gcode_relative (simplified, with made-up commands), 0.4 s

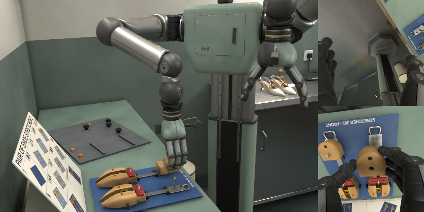R 483 -45 965, 0 0 -100, 73 69 0, 46, tips 0 -33 144, 23 21 146, 0 31 146, -23 31 146. L 498 258 1206, 0 0 -100, 0 -100 0, 126, tips 0 76 145, 23 -74 147, 0 -74 147, -23 -74 147. Base. Camera 1325 354 1429, -85 -45 -29, -45 89 -4

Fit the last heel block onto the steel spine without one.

T1 G91 G1 X6.2 Y11.3 Z-16.3 A-0.5 B-0.1 C-0.3 S31.8
T2 G91 G1 X-0.1 Y0.1 Z0.0
